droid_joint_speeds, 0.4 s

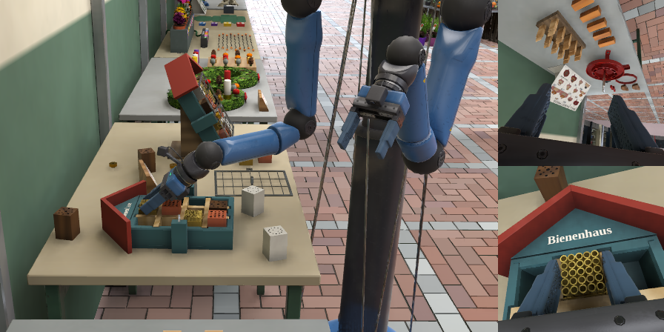R joints 26 -9 99 -34 -52 -133, 427 -493 81, 36 -66 -66, -88 -48 0, 52. L joints -10 18 135 0 -109 0, 554 132 406, 69 -12 -71, 17 99 0, 72. Torso joints 805. Base. Camera 1655 456 797, -83 -43 -36, -47 88 2

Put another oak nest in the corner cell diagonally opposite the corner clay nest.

[0.00, -0.01, 0.01, 0.00, 0.00, 0.00, 0.29, 0.00, 0.00, 0.00, 0.00, 0.00, 0.00, 0.23, 0.000, 0.000, 0.000, 0.000]
